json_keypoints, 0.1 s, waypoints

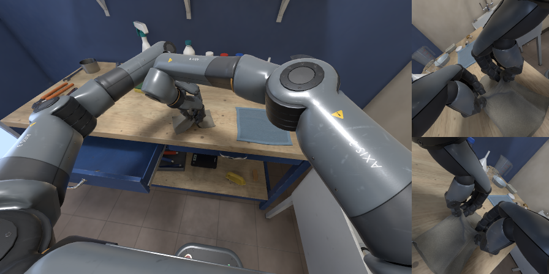R 580 132 210, 7 2 -100, 61 -79 3, 0, tips 18 42 121, 24 58 124, 6 59 123, -13 56 121. L 648 151 208, -9 -2 -100, -7 100 -1, 1, tips 18 -42 121, 25 -58 123, 6 -60 123, -14 -57 121. Camera 128 12 627, 65 9 -76, 14 -99 0
{"right": {"points": [571.0, 128.7, 329.6, 573.5, 139.6, 209.7, 586.0, 123.5, 210.2], "thumb": [17.7, 41.7, 120.8], "index": [24.5, 57.7, 123.7], "middle": [5.6, 59.4, 123.4], "ring": [-13.4, 56.3, 121.1]}, "left": {"points": [658.1, 153.2, 327.8, 647.0, 161.5, 208.2, 648.4, 141.0, 208.4], "thumb": [17.7, -42.2, 120.7], "index": [24.6, -58.4, 123.1], "middle": [5.6, -60.2, 123.1], "ring": [-13.5, -57.4, 121.1]}}

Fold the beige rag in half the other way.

{"right": {"points": [576.6, 110.8, 372.0, 572.2, 130.6, 253.4, 586.8, 117.0, 252.2], "thumb": [17.7, 46.7, 119.8], "index": [24.5, 53.3, 122.6], "middle": [5.6, 58.4, 123.4], "ring": [-13.6, 56.6, 121.1]}, "left": {"points": [653.8, 152.5, 372.1, 637.4, 165.7, 253.5, 642.7, 146.3, 252.3], "thumb": [18.4, -46.3, 119.7], "index": [24.6, -54.4, 122.1], "middle": [5.6, -59.5, 123.0], "ring": [-13.6, -57.3, 121.1]}}
